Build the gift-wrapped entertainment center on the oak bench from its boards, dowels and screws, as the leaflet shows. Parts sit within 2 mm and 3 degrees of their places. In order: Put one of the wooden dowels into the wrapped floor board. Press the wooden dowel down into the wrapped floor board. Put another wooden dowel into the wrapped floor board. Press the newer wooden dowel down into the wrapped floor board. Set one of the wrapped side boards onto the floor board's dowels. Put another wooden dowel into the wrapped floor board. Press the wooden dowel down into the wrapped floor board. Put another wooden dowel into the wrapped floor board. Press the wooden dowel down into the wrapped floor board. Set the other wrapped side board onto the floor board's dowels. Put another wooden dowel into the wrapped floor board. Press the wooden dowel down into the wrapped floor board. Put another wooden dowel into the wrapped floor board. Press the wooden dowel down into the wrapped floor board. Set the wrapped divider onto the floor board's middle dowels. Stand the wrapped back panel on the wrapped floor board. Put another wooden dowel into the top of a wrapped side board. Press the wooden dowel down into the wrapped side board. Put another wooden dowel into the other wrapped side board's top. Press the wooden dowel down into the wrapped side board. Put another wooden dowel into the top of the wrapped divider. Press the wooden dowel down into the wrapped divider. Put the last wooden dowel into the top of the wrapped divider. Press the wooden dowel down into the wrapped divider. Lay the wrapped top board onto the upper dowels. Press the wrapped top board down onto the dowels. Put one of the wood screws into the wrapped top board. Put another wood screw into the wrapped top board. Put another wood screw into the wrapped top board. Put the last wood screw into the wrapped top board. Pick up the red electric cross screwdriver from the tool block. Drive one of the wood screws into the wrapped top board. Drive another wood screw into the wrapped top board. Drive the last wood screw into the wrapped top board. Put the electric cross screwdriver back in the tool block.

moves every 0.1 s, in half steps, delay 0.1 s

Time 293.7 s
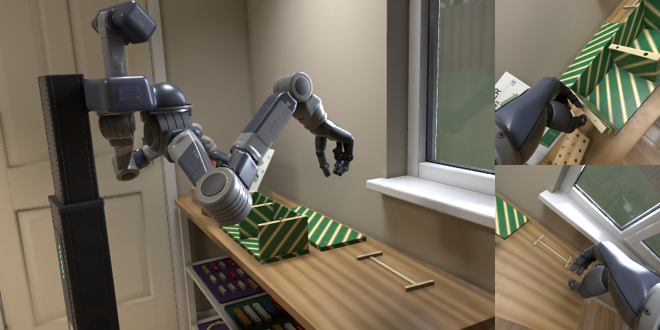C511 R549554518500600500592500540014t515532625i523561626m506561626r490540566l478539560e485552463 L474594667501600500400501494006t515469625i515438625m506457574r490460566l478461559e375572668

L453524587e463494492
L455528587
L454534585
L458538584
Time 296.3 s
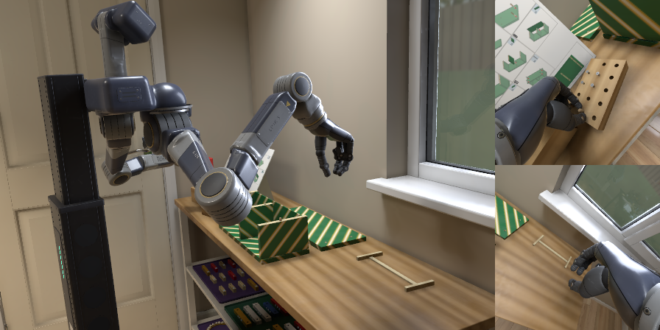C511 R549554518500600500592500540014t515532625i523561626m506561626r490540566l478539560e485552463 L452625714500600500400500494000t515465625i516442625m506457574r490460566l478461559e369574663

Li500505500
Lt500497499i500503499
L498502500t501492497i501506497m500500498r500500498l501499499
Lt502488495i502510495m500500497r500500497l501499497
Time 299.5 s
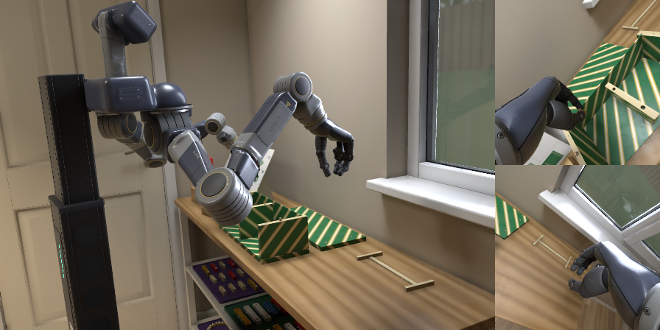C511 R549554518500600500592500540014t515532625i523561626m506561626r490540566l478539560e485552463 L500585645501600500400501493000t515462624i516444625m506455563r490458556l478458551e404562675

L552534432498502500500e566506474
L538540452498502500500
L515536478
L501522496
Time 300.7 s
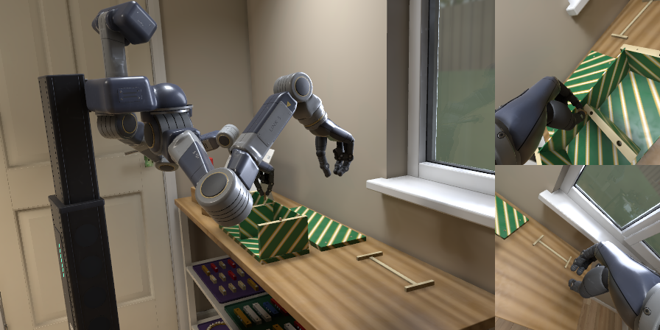C511 R549554518500600500592500540014t515532625i523561626m506561626r490540566l478539560e485552463 L509595629502600500400502494000t515462624i516444625m506455563r490458556l478458551e418565669

L498510499
L499508502
L496506501
L496504501
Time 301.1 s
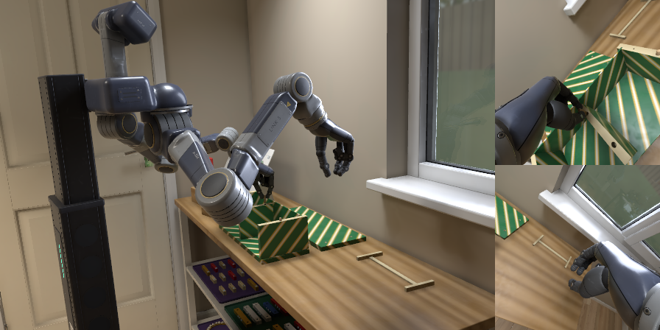C511 R549554518500600500592500540014t515532625i523561626m506561626r490540566l478539560e485552463 L509597628502600500400502494000t515462624i516444625m506455563r490458556l478458551e418567668

L498502500
L498504500
L496504501
L496504501
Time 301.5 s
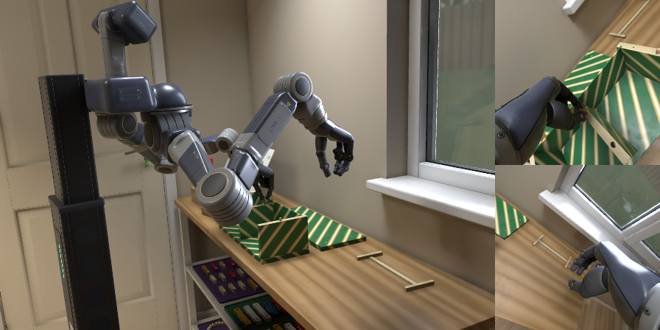C511 R549554518500600500592500540014t515532625i523561626m506561626r490540566l478539560e485552463 L509598628502600500400502494000t515462624i516444625m506455563r490458556l478458551e417567668

hold
hold
hold
Lt502493498i501507498r500499500
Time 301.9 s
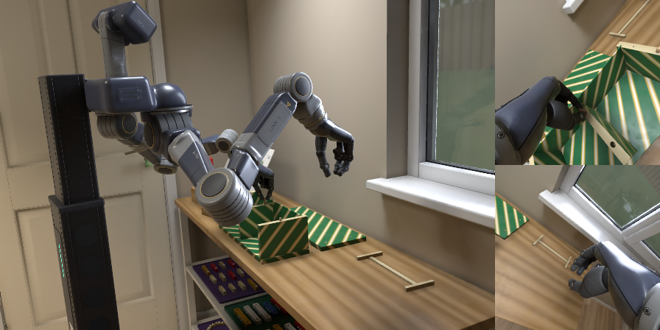C511 R549554518500600500592500540014t515532625i523561626m506561626r490540566l478539560e485552463 L509598628502600500400502494000t515462624i516444625m506455563r490458556l478458551e417568668

Lt500498500i500502500r500499500
Lt500501500i500499500r500501500
Lt500502500i500498500r500501500
Lt500504499i500497499
L498500500t500504500i499497500
hold
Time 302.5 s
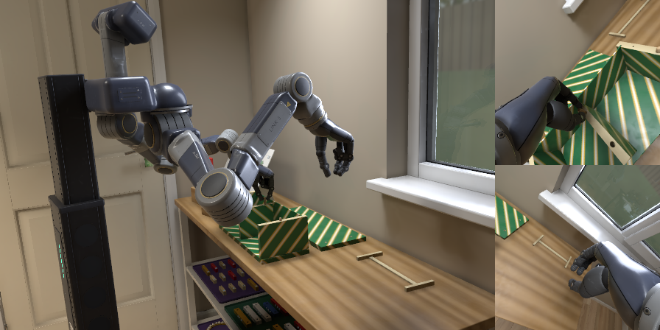C511 R549554518500600500592500540014t515532625i523561626m506561626r490540566l478539560e485552463 L509599628502600500400502494001t515464624i516441625m506455563r490458556l478458551e417568668

Lt500502500m500500502r500502502l500501501
Lt501502500i500499500m500501507r500501506l501502505
Lm500501505l500502504
Li500499500m500501507r500500504l501502504
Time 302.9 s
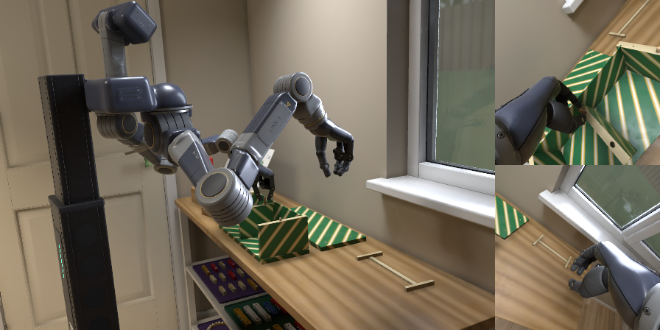C511 R549554518500600500592500540014t515532625i523561626m506561626r490540566l478539560e485552463 L509599628502600500400502494005t515468624i515438626m507456567r490460560l478460554e417568668

Lm500500505r500500502l501501504
Lm500500505r500500502l501500504
L496494501r500500502
L498480500r500500502
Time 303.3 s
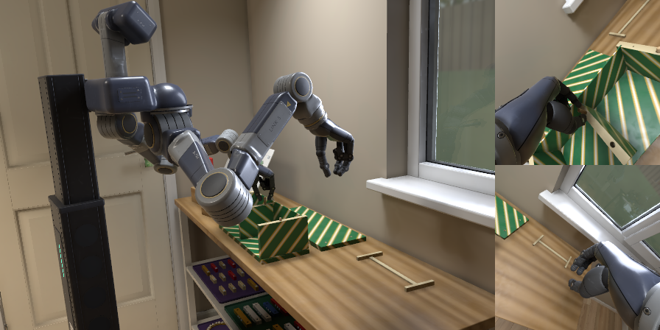C511 R549554518500600500592500540014t515532625i523561626m506561626r490540566l478539560e485552463 L509599628502600500400502494006t515468624i516438626m507457573r490460564l479461559e417568668

L502472501500500502500r500500502
L516478500501500504500e528474504
L525488500e529476501
L515498501m500500501
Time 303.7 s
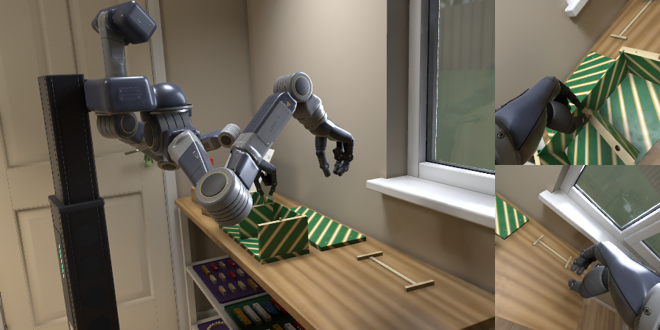C511 R549554518500600500592500540014t515532625i523561626m506561626r490540566l478539560e485552463 L512594628500600500400500494006t515468624i516438626m507457574r490460566l479461559e420564668

L502506501
L496512501
L496516501
L496518501
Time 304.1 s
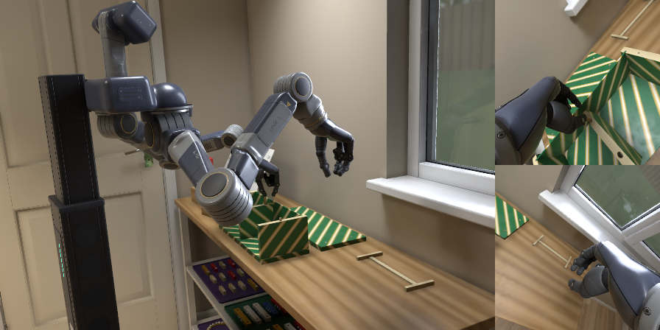C511 R549554518500600500592500540014t515532625i523561626m506561626r490540566l478539560e485552463 L513595628500600500400500494006t515468624i516438626m507457574r490460566l479461559e422564668

L496526501t500501501
L498534500
L498540500t500502501
L497546503
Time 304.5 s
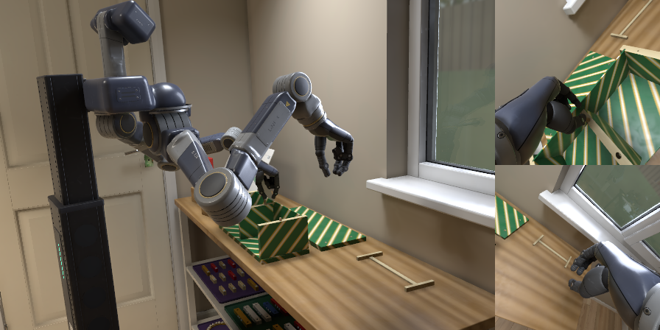C511 R549554518500600500592500540014t515532625i523561626m506561626r490540566l478539560e485552463 L513598628501600500400501494006t515468624i516438626m507457574r490460566l479461559e421565667

L497550503
L497552503
L499552504t502503502
L499550504
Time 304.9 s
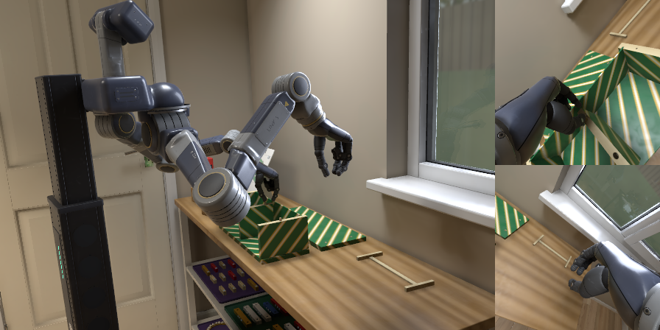C511 R548553518500600501592500540014t515532625i523561626m506561626r490540566l478539560e485552464 L513600627501600500400501494004t513467623i516438626m507457574r490460566l479461559e421566666

L499550504t503504503
Lt503505503
hold
Lt504506502
Lt504506502
L497542507
L497514505t505506503
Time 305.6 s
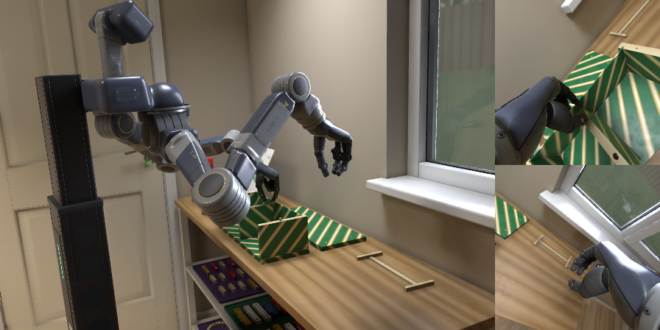C511 R548553518500600501592500540014t515532625i523561626m506561626r490540566l478539560e485552464 L513600627501600500400501494005t513467624i516438626m507457574r490460566l479461559e421566666

L499486504e502488508
L499468502t504508502
L489458513t499500499
L469472542t497496498
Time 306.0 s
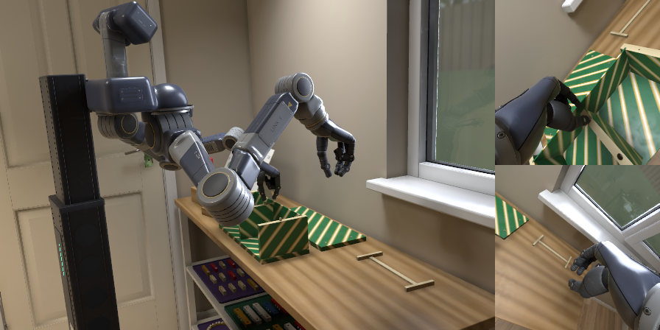C511 R550554519499600500592500540014t515532625i523561626m506561626r490540566l478539560e485552463 L514597628499600500400499494011t518473627i516438626m507457574r490460566l479461559e422564668

L456490576
L452498592500500500500e428504525
L452500592e427500521
L451502590502502500500e429500515
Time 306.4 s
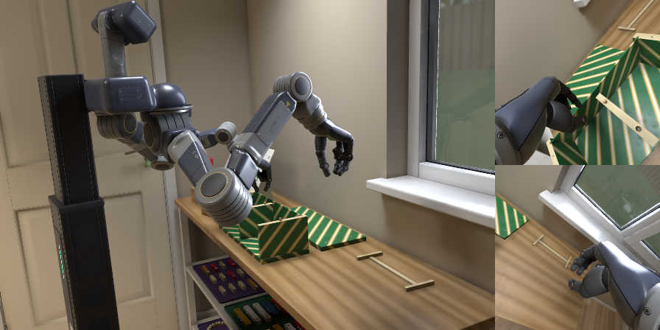C511 R549554518500600500592500540014t515532625i523561626m506561626r490540566l478539560e485552463 L506593642500600500400500494007t515469625i516438626m507457574r490460566l479461559e411564672

L451504588e432502510
L449506588e436502507
L449508588
L449510588
